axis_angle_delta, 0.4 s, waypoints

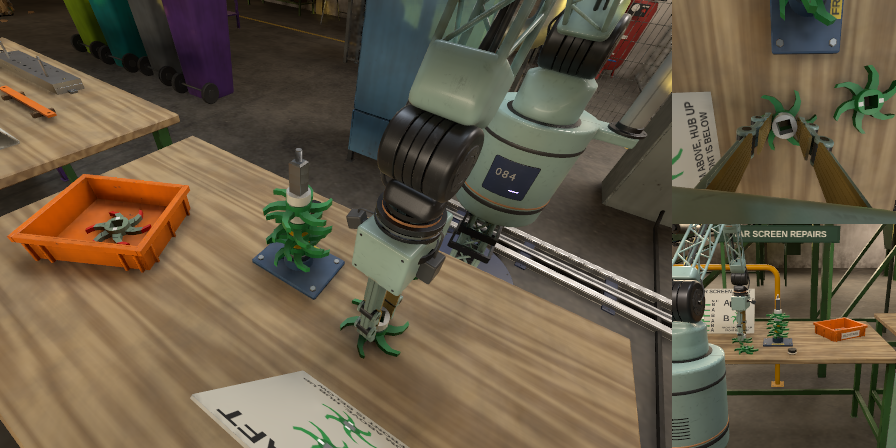R 781 -115 817, 0 0 -100, -99 15 0, 49. Base. Camera 1098 -48 1320, -65 -36 -68, -54 84 8

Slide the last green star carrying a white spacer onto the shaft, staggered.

position: 0.0 0.0 0.0; rotation: -0.47 -0.88 0.04 0.1; gripper: 2.6
base: 0.0 0.0 0.0
